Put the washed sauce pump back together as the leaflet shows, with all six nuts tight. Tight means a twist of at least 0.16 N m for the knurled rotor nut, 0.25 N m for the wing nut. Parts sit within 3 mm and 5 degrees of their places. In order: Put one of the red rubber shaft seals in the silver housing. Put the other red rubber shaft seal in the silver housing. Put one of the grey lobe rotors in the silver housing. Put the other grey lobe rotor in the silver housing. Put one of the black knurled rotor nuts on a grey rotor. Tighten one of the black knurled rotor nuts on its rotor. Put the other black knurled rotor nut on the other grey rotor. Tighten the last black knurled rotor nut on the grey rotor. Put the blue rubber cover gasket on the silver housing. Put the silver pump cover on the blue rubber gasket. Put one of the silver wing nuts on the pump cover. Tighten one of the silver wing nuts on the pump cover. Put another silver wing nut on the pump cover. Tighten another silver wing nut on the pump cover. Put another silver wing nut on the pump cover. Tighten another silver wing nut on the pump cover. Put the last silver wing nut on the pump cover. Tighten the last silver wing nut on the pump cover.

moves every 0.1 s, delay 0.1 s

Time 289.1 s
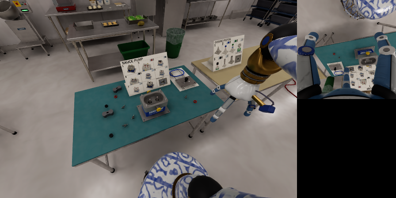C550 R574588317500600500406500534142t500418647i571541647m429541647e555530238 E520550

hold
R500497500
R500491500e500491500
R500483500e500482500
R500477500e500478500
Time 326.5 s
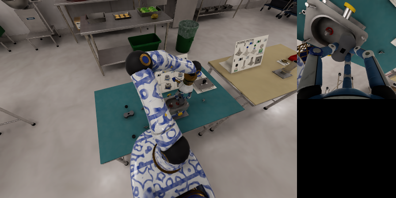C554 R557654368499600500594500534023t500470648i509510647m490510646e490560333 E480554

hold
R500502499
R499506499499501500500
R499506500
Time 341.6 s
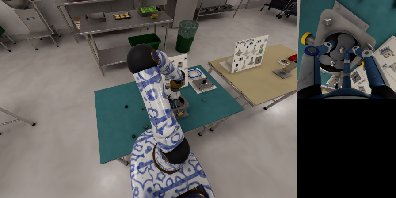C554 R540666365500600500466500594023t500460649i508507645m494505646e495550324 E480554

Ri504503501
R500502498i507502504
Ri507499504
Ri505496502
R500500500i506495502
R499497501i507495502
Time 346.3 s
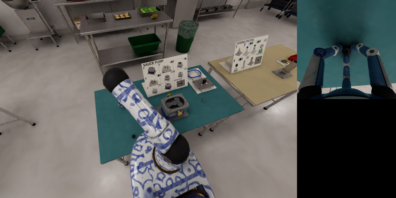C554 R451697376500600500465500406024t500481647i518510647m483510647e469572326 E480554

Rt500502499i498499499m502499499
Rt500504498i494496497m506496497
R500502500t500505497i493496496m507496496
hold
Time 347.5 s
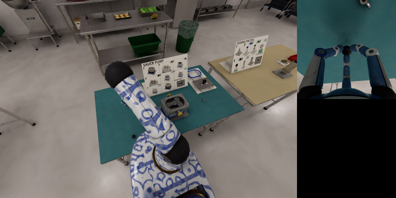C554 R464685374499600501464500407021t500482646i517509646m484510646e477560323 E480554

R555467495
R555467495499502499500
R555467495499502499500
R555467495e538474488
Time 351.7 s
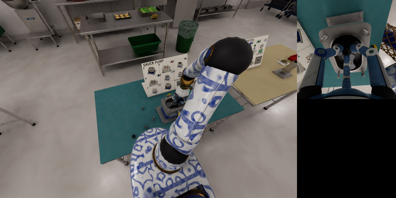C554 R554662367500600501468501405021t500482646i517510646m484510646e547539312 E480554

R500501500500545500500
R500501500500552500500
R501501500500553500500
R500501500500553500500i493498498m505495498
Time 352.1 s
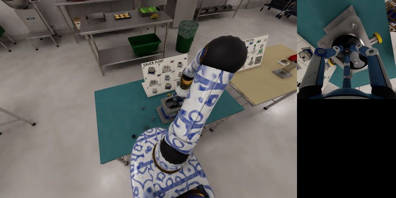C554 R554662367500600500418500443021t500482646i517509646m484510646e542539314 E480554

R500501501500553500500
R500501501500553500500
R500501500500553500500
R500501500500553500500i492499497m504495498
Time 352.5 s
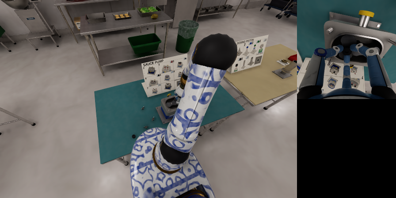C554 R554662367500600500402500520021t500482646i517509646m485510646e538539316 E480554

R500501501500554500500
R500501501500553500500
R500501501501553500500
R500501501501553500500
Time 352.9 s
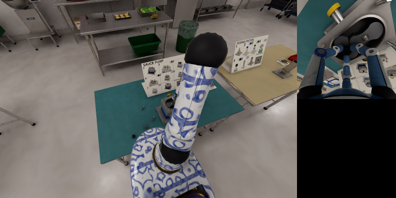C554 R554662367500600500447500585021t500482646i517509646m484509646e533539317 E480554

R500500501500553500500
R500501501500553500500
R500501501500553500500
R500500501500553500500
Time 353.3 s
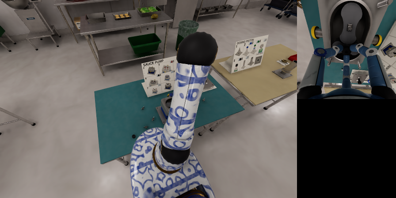C554 R554662367500600500525500597021t500481646i517509646m484509646e528540319 E480554

R500500501500553500500
R500501501501554500500
R500501501501553499500
R501500500500552499500e482505507
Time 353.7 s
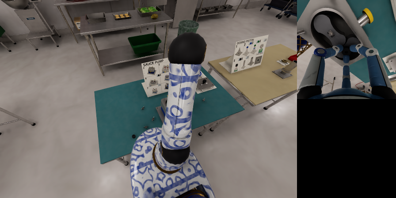C554 R554662367500600500588500547021t500481646i516509646m483509646e522541321 E480554

R501500500500552500500
R500501501500552500500
R500500500500552500500i495499498m506496497
R500500500501552500500
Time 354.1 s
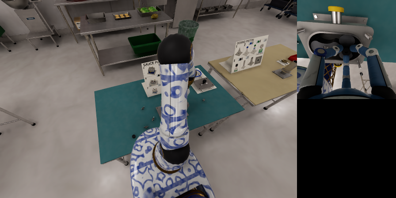C554 R554662367500600500595500469021t500482646i516510646m483509646e515543324 E480554

R500500500501553499500
R500500500500553499500
R500500500500552500500
R500500500500552500500
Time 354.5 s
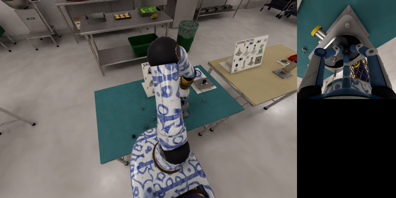C554 R554662367500600500543500410021t500482646i516510646m483509646e507547327 E480554

R500500500500552500500
R500500500500552500500
R500500500500549500500
R500500500500530500500
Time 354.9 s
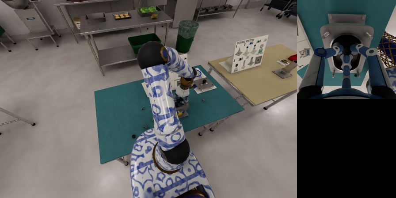C554 R554662367500600500465500406022t500482646i517510646m484510646e499552330 E480554

hold
hold
hold
R500500500500500500500t500502499i497499499m503498499
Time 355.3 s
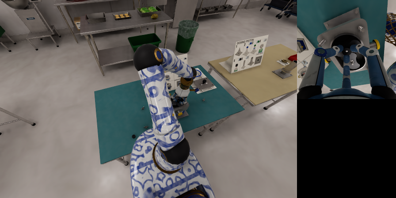C554 R554663367500600500450500414021t500482646i517510646m484510646e499553330 E480554

R499500500500497500500t500501500i499500500m500500501
R499500500500477500500t500499500i501501500m499500500
R500501500500456500500t500498500i501501500m498501500
R500500500500448500500t500498500i502501500
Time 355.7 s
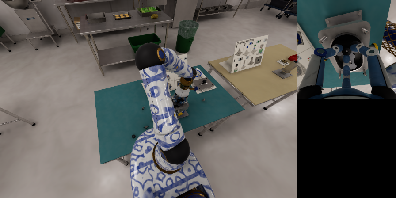C554 R554663367500600500482500402025t500480646i518511646m482510646e502550329 E480554

R500499500500447500500t500497500i503501500m498502500
R500500500500446500500t500497500i502501500
R500500500500446500500t500497500m498501500
R500499500500446500500i501500500
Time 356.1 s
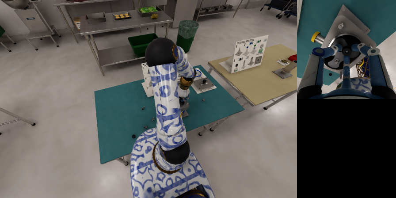C554 R554663367500600500561500420030t500477646i520512646m480512646e510545325 E480554

R500499499500446500500
R500500500500447500500
R501500500500447500500m499500500
R501500500500446500500
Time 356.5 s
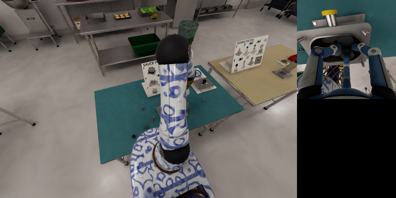C554 R554663367500600500600500491032t500476647i521512646m479512647e518542322 E480554

R500499500500446500500
R500499500499447500500
R500500500499447500500
R500500500500446500500e511498497
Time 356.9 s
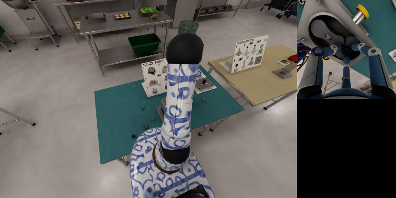C554 R554663367500600500573500568032t500476647i521512646m479512647e525540320 E480554

R500500500500446500500
R500500500499447500500
R500500500499447500500
R500500500500446501500
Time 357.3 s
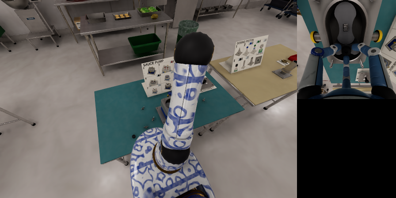C554 R554663367501600500499500600032t500476647i521512646m479512647e529539318 E480554

R500500500500446501500
R500500500500446500500
R500499500500447500500
R500499500500447500500
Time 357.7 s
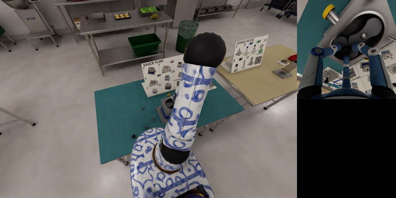C554 R554663367500600500425500567032t500476647i521512646m479512647e535539316 E480554

R501500500500446500500
R500500500499446500500
R500500500500447500500
R500500500500447500500
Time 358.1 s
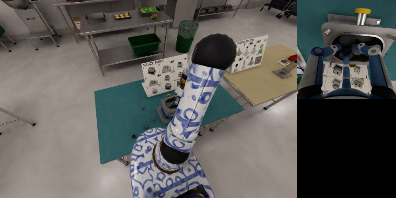C554 R554663367500600500401500490032t500476647i521512646m479512647e541539315 E480554

R500500500500446500500
R500500500500446500500
R500500499500447500500
R500500499500447500500
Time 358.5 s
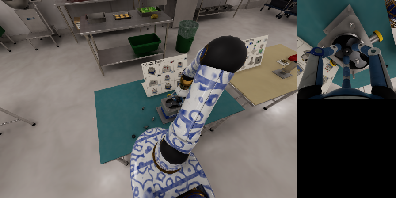C554 R554663367500600500441500419032t500476647i521512646m479512647e546540313 E480554

R500500500500450500500e521504493
R500500500500469500500
hold
R499500500500499500500
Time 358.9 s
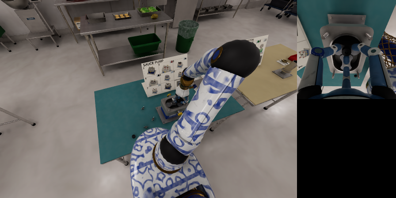C554 R554663367500600500485500401032t500476647i521512646m479512647e551541311 E480554

hold
Rt500503500i498499500m503499500
Rt500505500i496498500m504498500
Rt500505500m504498500
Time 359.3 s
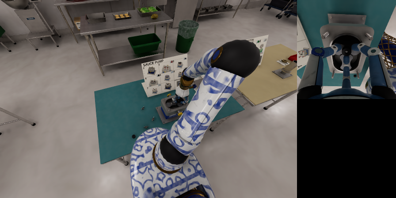C554 R554663367500600500485500401028t500479647i519511646m481511647e552541311 E480554

Rt500505500i496498500m504498500
Rt500505500i496498500m504498500
Rt500500499i499499500m501500500
R500500500t500503498i496498498m505497498
Rt500507497i492495496m509495496
R500500500500504500500t500510496i489494494m512493494e503501499
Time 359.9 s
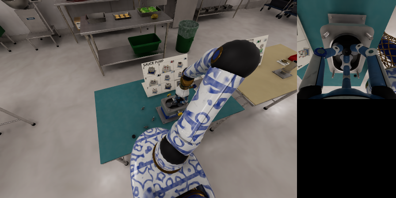C554 R554663367500600500485500401022t500482646i516510646m483510647e552541311 E480554

R500500500500523500500t500509496e503501499
R500500500500543500500m510493494
R500499500500552500500
R500499500500554500500
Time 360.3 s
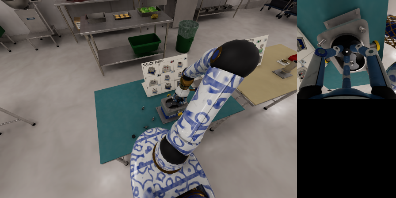C554 R554663367500600500435500424020t500483646i517509646m484510646e550540312 E480554

R500499500501554500500
R500499500500554500500
R500499500500554500500
R500499500500554500500
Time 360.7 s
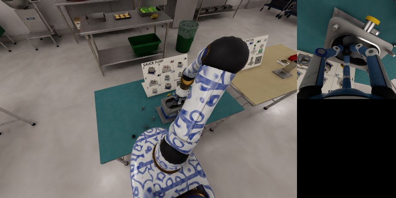C554 R554663367500600500400500497020t500483646i517509646m484510646e544539313 E480554

R499499500500554500500
R499499501500553500500
R500499501500553500500
R500499501500554500500
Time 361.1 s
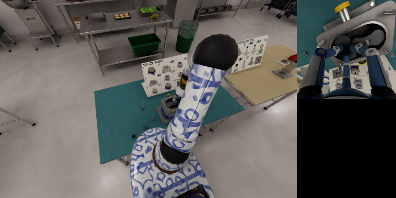C554 R554663367500600500431500572021t500482646i517509646m484509646e539539315 E480554

R500499501500554500500
R500499501500554500500i489496495m509493495
R500499500500554499500
R500499501500553499500
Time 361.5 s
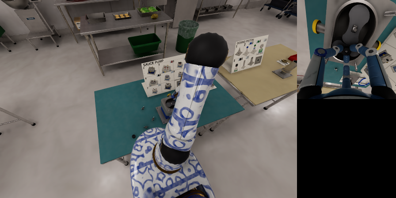C554 R554663367500600500507500600021t500482646i516509646m484509646e534539317 E480554

R500499501501554500500
R500499500501554500500
R500499500500553500500
R500499501500553500500
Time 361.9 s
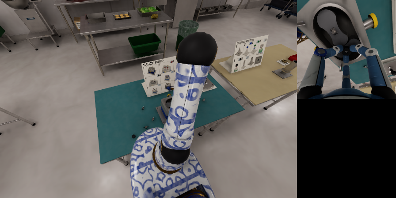C554 R554663367500600500578500562021t500482646i516509646m483508646e528540319 E480554

R500499500500554500500
R500499500501554499500
R500499500500554499500
R500499500500554500500i491495496
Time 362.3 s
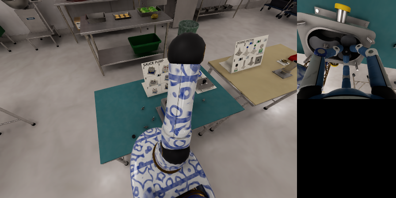C554 R554663367500600500599500484021t500482646i516509646m483509646e522541321 E480554

R500499500500554500500
R500499500500553499500
R500499500500553499500
R500499500501554500500
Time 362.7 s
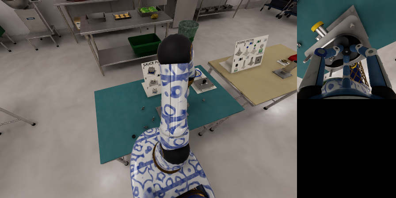C554 R554663367500600500554500416021t500482646i516509646m484509646e516543324 E480554

R500499500501554500500
R500499500500553500500
R500499500500553500500
R500498500500550500500e478512508
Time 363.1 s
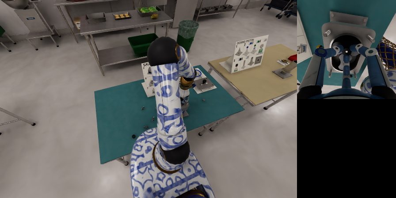C554 R554663367500600500475500403021t500482646i516509646m484509646e508547326 E480554

R500498500500531500500
hold
R500499500500501500500i489494495
Rt500507497i491495495m508494496
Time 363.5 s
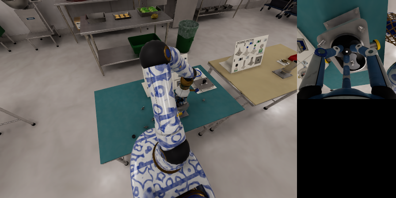C554 R554663367500600500449500414021t500482646i516509646m484509646e504549328 E480554

Rt500505498i493496497m506495497
Rt500502499i498499499m502498499
R499499500500496500500t500499500i501500500m499500500
R499500500500477500500t500499500i501501500m499501500
R500500500500456500500t500498500i501501500m498501500
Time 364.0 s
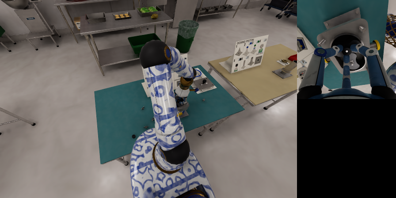C554 R554663367500600500463500407024t500481647i518511647m483509646e506548327 E480554

R501500500500448500500t500498500i502500500m498502500
R500500500500447500500t500496500i504501500m497502500
R500500500500446500500t500497500m497502500
R500500500500446500500m498501500
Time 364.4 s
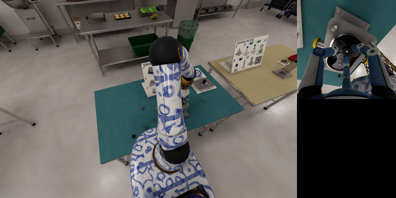C554 R554663367500600500543500410030t500477646i520512646m480511646e513544324 E480554

R500500500500446500500i501500500
R500500500500446500500
R500500499499447500500
R501500500500447500500
